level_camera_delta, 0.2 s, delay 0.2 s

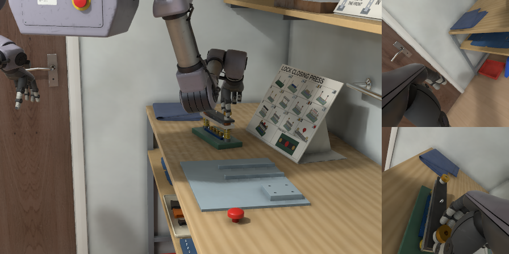R 135 461 1852, 2 100 -2, -6 2 100, 34, tips 15 22 124, 23 72 125, 5 72 125, -11 40 66, -27 37 59. L -555 415 1775, 0 100 0, -21 0 -98, 96, tips 15 12 123, 26 -105 124, 5 -106 125, -16 -106 122, -40 -102 103. Base. Camera 589, 0 27 96, 100 -1 0

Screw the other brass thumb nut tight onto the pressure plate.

R502499500499398502501t500499500i500500500m500500500r500501500l500500500 L500500500500500500500t500500500 B500500500
